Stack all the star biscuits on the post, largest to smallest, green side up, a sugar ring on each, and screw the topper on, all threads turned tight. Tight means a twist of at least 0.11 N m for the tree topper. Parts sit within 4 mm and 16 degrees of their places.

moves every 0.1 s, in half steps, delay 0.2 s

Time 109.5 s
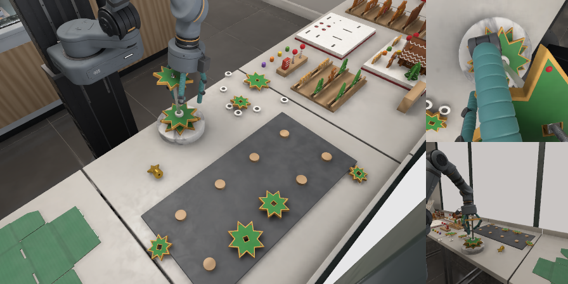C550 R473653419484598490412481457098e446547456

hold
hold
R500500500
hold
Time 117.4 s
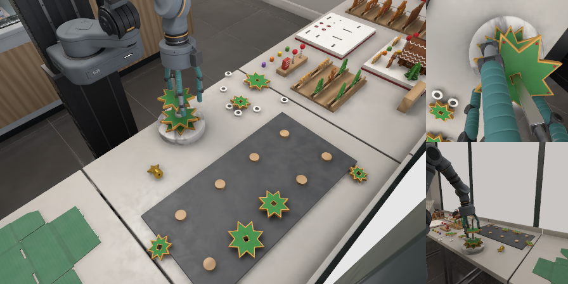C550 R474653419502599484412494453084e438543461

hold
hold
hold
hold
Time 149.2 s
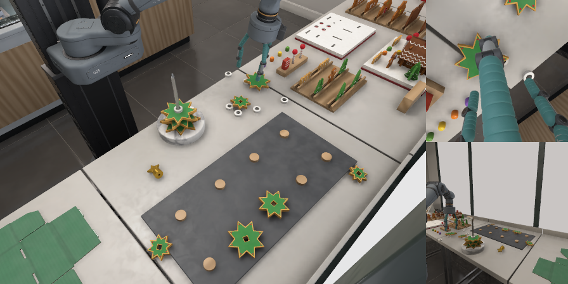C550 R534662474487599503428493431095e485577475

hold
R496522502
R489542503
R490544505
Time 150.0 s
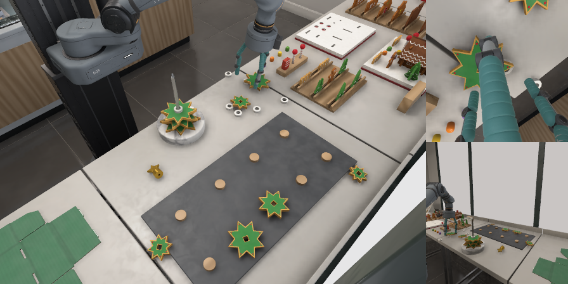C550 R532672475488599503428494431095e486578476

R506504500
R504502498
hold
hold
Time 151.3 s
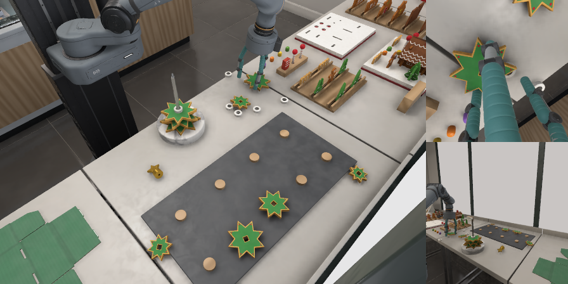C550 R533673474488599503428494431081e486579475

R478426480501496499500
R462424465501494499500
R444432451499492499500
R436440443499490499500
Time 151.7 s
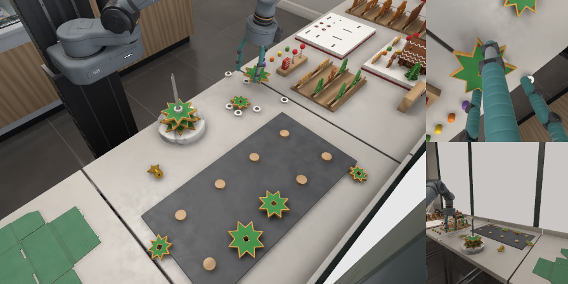C550 R531662472489599504429495430080e482572474

R433442440500490497500e434442480
R433442437500490497500e436448481
R433440440499490499500
R434440439499490499500
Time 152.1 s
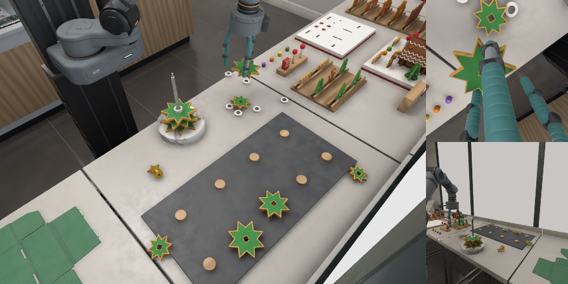C550 R516646459493600503434498425080e464554468

R434442439499490499500
R434442439499490499500
R434442439499490499500
R434442439499490499500
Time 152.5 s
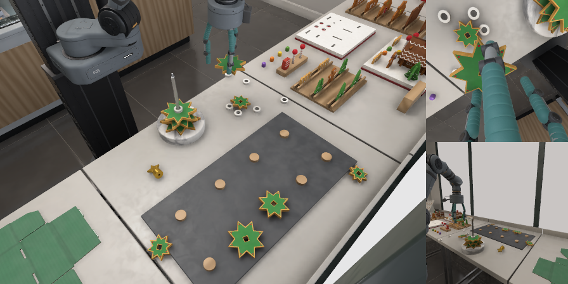C550 R503635447496600501439499421080e452547465

R433444437499490499500
R430454435501490499500
R427466432501488499500
R436480440499490499500
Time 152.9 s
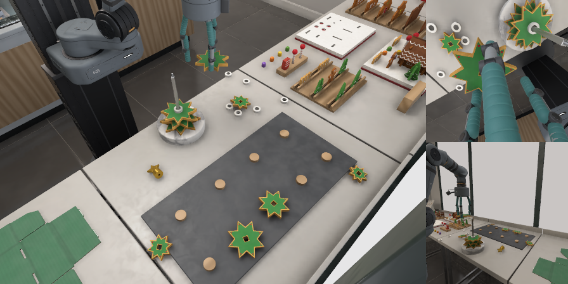C550 R489622433499600500446499416080e438542461

R456490459499494499500
R478498480
hold
hold
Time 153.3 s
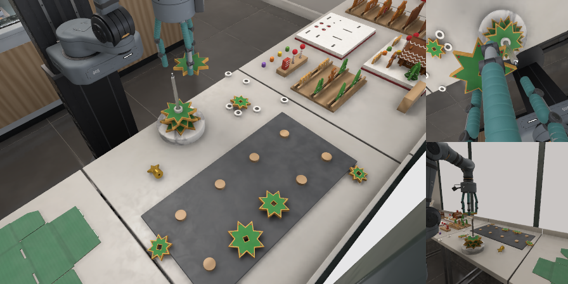C550 R475616421501600500452501412080e428540457

hold
R500498500
R483500495
R450504489
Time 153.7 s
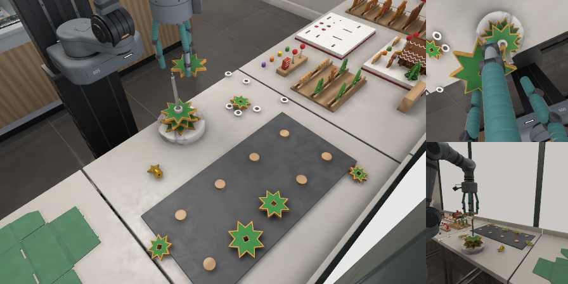C550 R475617420500600500452500412080e428540457

R439508487
R453510489
R476510494
R490508499
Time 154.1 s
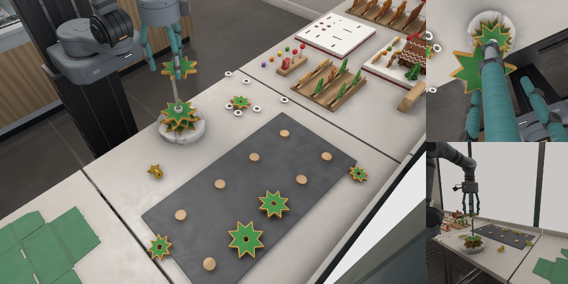C550 R466618418501600500452500412080e423540458

R494508497
R497516497
R500522500
R501522501
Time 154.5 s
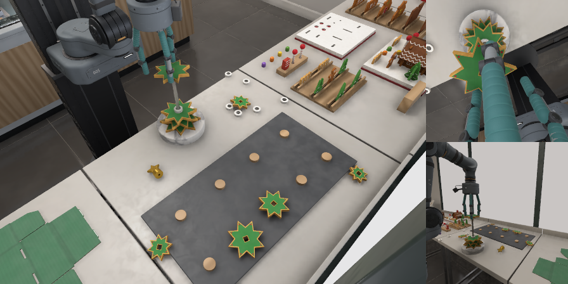C550 R462620417500600500452500412080e421540459

R501516501
R500508500
hold
hold
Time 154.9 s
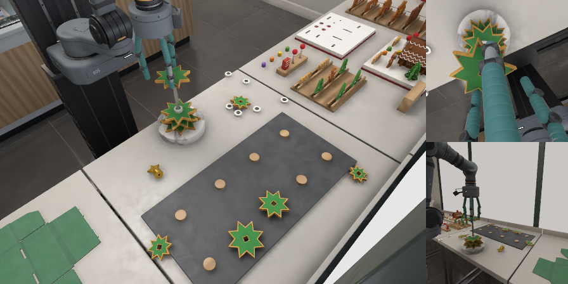C550 R463624417500600500452500412080e422540458

hold
R500534500
R500568500
R500580500
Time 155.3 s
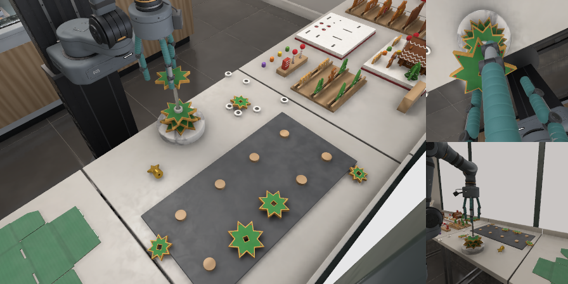C550 R463625417501600500452500412080e422540458

R500578500
R500578500
R500574500
R500552500
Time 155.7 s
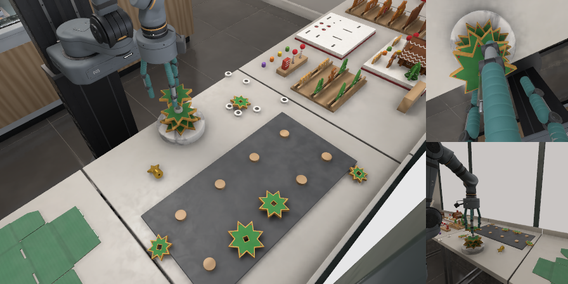C550 R462645417500600500452500412080e428541453

R500526500
R500510500
hold
hold
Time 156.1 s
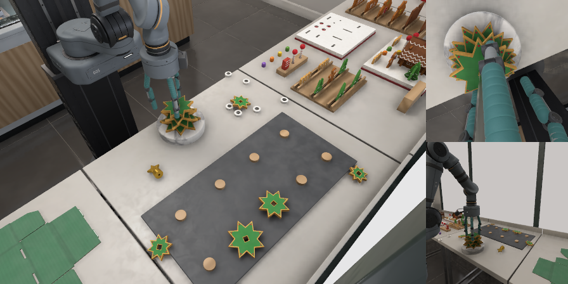C550 R462653417501600500452500412080e431542450

hold
R500500500500500500515
hold
hold
hold
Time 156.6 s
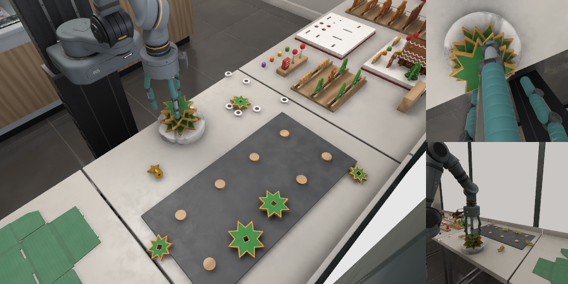C550 R463653417501600500452500412081e431542450

hold
hold
R500484500
R500458500
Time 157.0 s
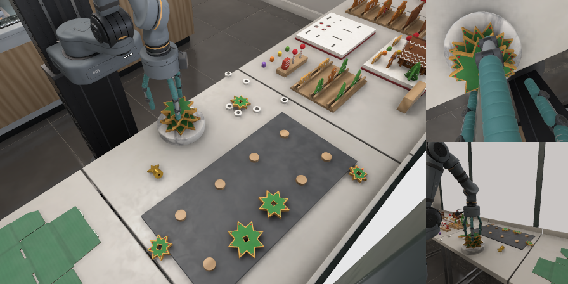C550 R463653417501600500452500412095e431542450

R500430500
R500410500e470494535
R499398499
R500394500
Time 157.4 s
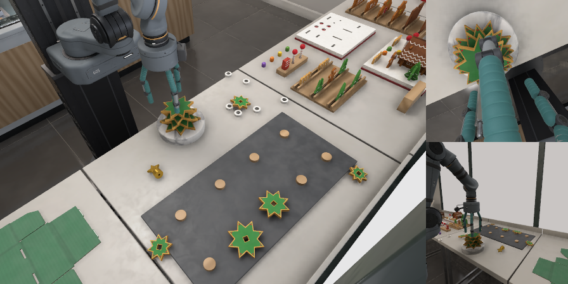C550 R463642417501600499452500412095e425540456

R511402502501500501460
R534414507501498501460
R563444515501494501460
R584488521501492501460
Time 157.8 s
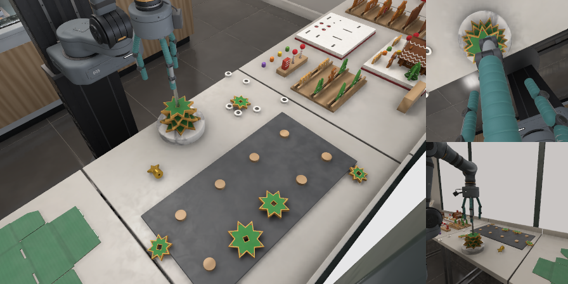C550 R464619417501600499452500412091e422540459

R591526522500492500461
R587554521500492500500
R581566521500492500500
R580570520499492499500
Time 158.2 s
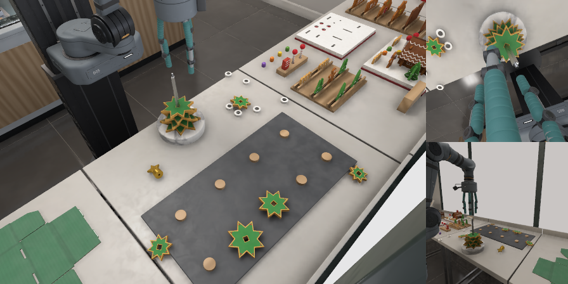C550 R482619422500600500457500410057e435542455

R583570520500492497500
R583570520500492497500
R581570518500492497500
R580570520500492497500
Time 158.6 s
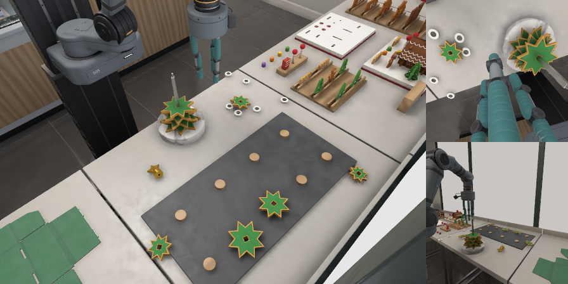C550 R497632426499600500461500408040e447546453

R581570521500492497500
R581572521498492496500
R583572520498492496500
R583570520499492499500
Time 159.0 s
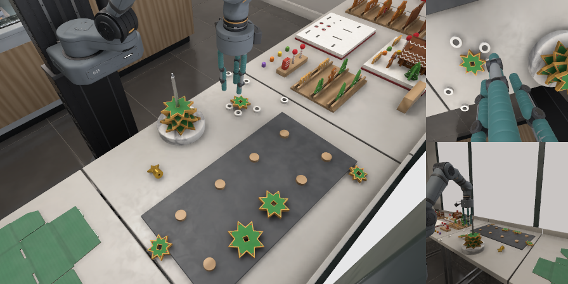C550 R515647430499600501467500406040e463556452

R569560517499494499500
R546542513500496497500
R524520506
R510506501500498497500
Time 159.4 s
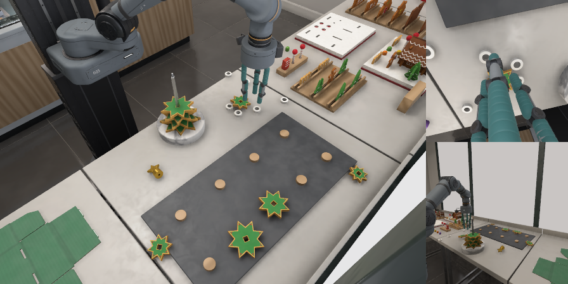C550 R531661435499600500472500404040e478571452

hold
hold
hold
R500524500
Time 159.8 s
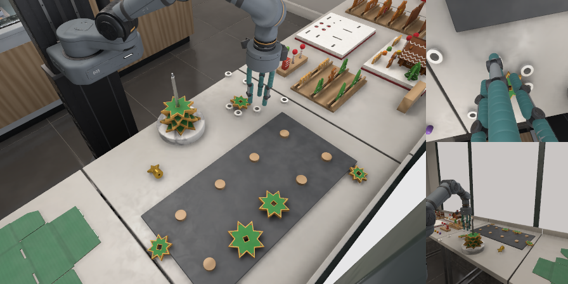C550 R534664435500600500473500404040e480574452

R500546500
R500548500
R500536500
R500524500
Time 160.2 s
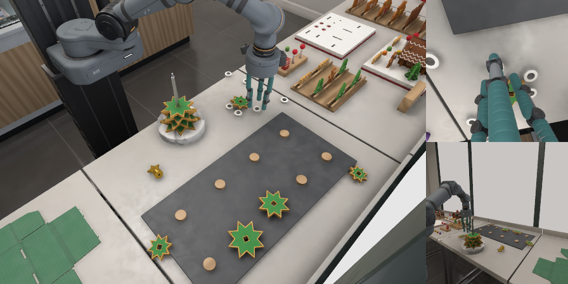C550 R534671435500600500473500404040e481577451

R500514500
R500508500
hold
hold
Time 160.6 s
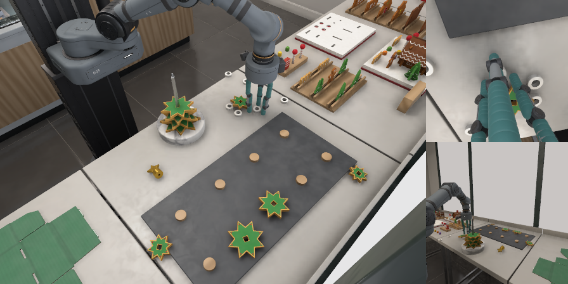C550 R534675436500600500473500404040e482578451

R501500499500500500481
hold
hold
hold
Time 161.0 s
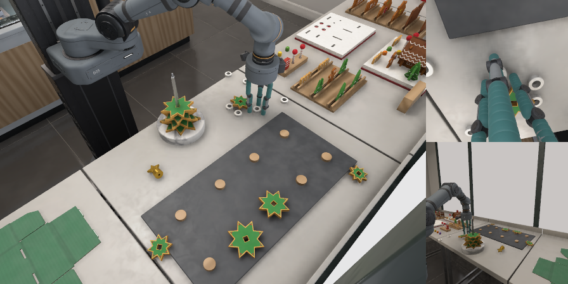C550 R534675435500600500473500404037e482579451

hold
hold
R500496500500500500494
R500474500
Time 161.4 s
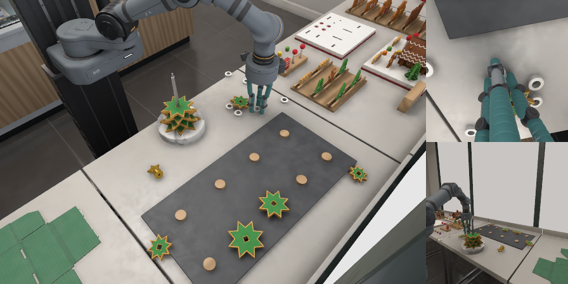C550 R534675435500600500473500404025e482579451

R496450499
R484430496
R470420494
R447420486
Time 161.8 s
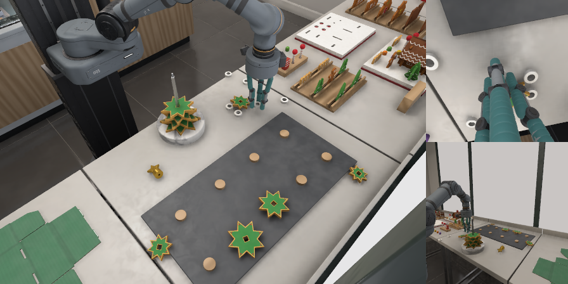C550 R534668435501600500473500404025e481576451

R429426480
R421430476e435436502
R421432476e435446505
R421432479
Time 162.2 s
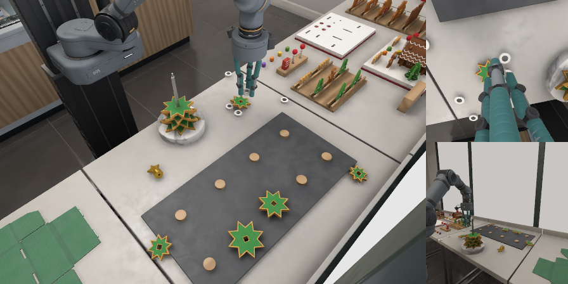C550 R522650431502600500473500404025e469562451

R420432477
R418432476
R418432476
R421432476
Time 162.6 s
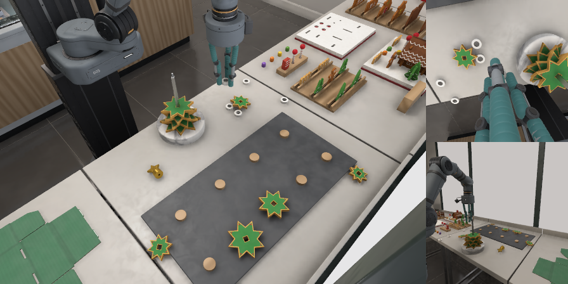C550 R502633425502600499473500404025e450548453

R418434476
R413444473
R413460473
R431478480
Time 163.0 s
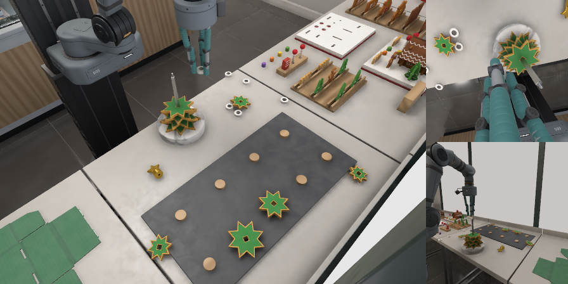C550 R487620421502600499473500404025e438543453

R457492487
R481500494
hold
hold
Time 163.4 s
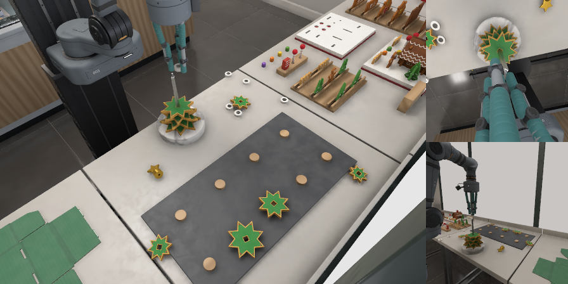C550 R474616417501600500473500404025e428541454

hold
R487508502
R475514504
R476512502
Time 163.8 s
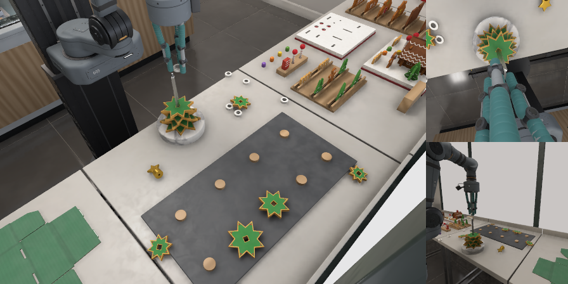C550 R472617417500600500473500404025e427541454

R486506501
R493504499
R497504500
R497512500
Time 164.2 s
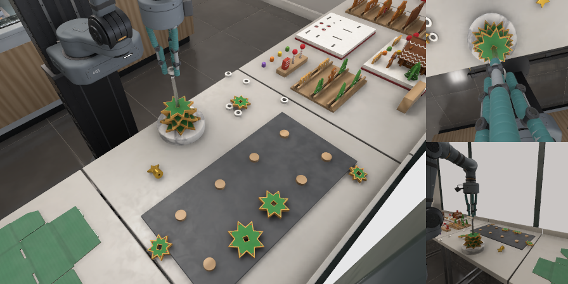C550 R469618417500600500473500404025e425540456

R499520501
R501524501
R500522500
R500512500
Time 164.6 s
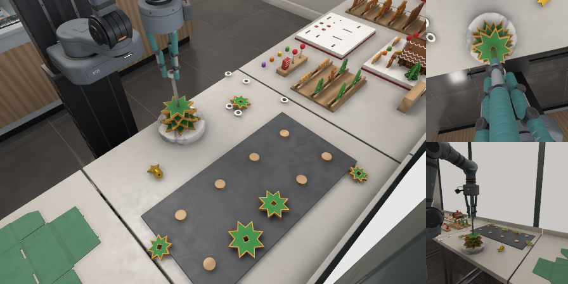C550 R469622417500600500473500404025e425540456

hold
hold
R500530500
R500562500
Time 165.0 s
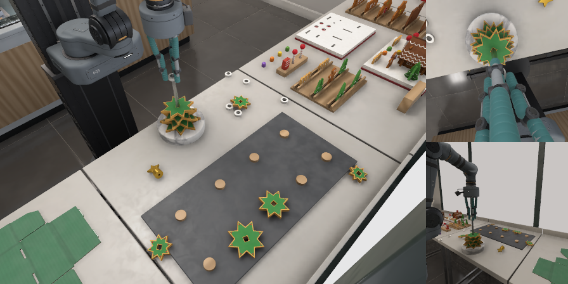C550 R469624417500600500473500404025e425540456

R500574500
R500572500
R500570500
R500566500
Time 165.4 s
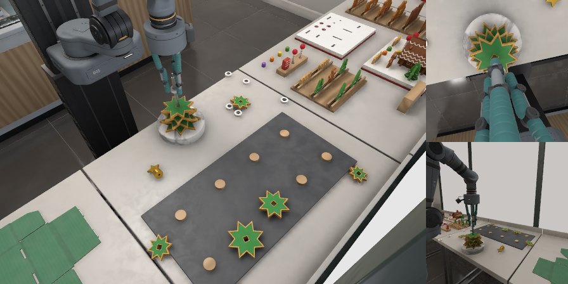C550 R469637417500600500473500404025e428541454

R500548500
R500526500
hold
R500502500
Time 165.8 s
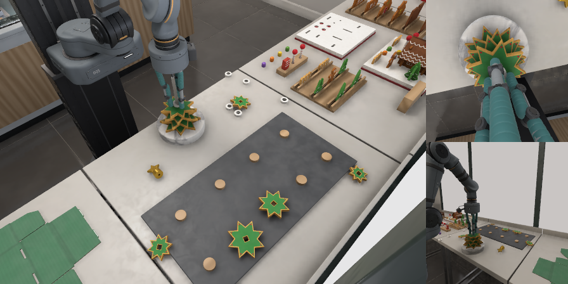C550 R469650417500600500473500404025e433542450

R500500500
hold
R500500500500500500514
R500500500
hold
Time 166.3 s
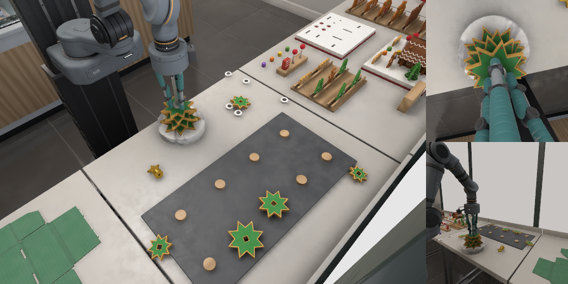C550 R469650417500600500473500404026e433542450

hold
hold
hold
R500494500
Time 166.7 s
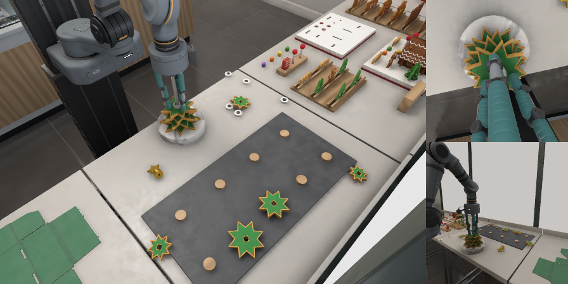C550 R469650417500600500473500404040e433542450

R500464500
R500430500
R499406501
R499396499499500501540
R501394496499498501540e484496515
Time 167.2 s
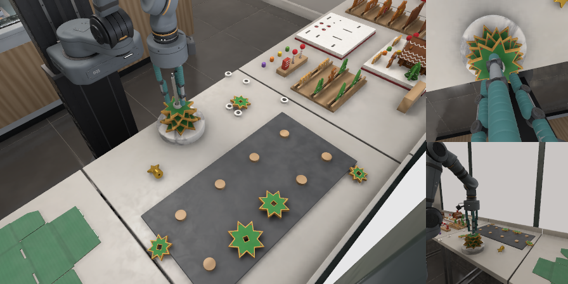C550 R469642417500600500473500404040e429541452

R505402488499494501540e497500500
R517438461496484504539e519504477
R529476434490472507500
R535498421488466508500
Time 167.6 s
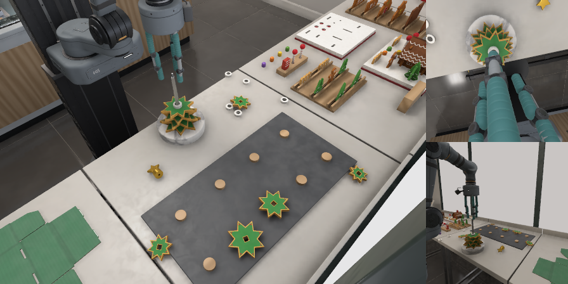C550 R469619416500600498475498403053e425540456

R537504422488464508500
R534506425486466506500
R533510427486466506500
R533518427486464506500
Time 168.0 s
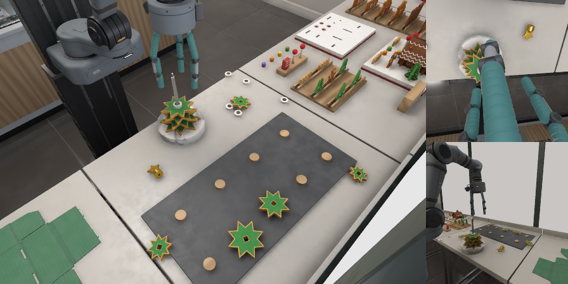C550 R476616401496599490499490401084e433543446

R533524427485464505500
R533530429486464503500
R532534431486466503500
R532540431485466505500
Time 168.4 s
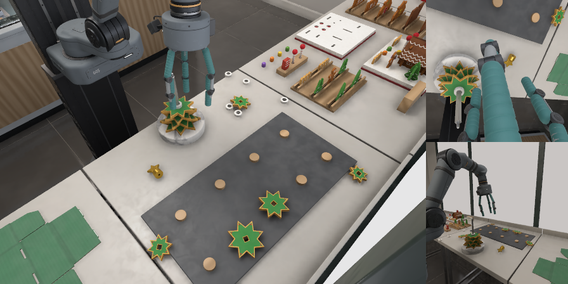C550 R483620385495598479526481405084e441547438

R532542431485464505500
R532542434486464506500
R532542434487466505500
R532542434486466503500
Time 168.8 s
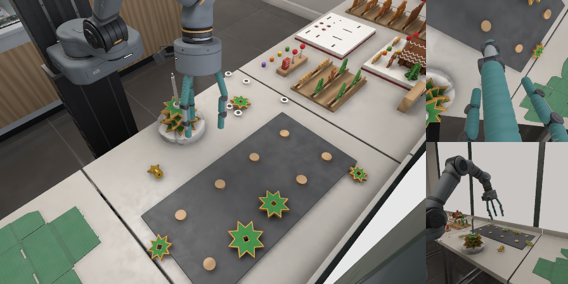C550 R490628370498595468551474418084e446552430

R532542434485464505500
R532542434485464505500
R532542434486464503500
R532544434487464505500
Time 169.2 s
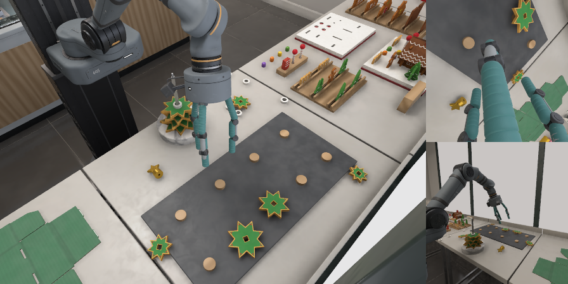C550 R497637356503591460571470437084e451558423

R532542434486466506500
R534542434485466505500
R534542434486464503500
R532542434486464503500
